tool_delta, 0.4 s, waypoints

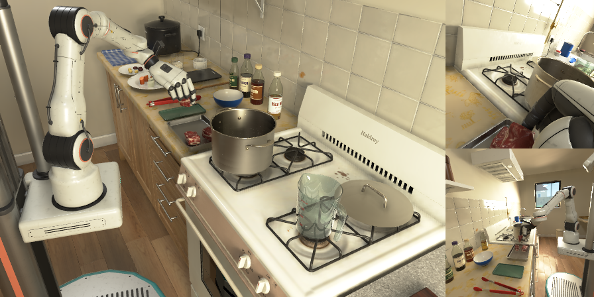R -147 643 1460, 29 94 16, 79 -15 -60, 24, tips 21 35 176, 22 96 178, 9 64 89, -14 60 80, -31 59 72. Base. Camera 793, 0 51 86, 100 0 0

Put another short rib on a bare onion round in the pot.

R523596441483500494485t501511498i501490498m500500500r500502499l501499500 B500500500
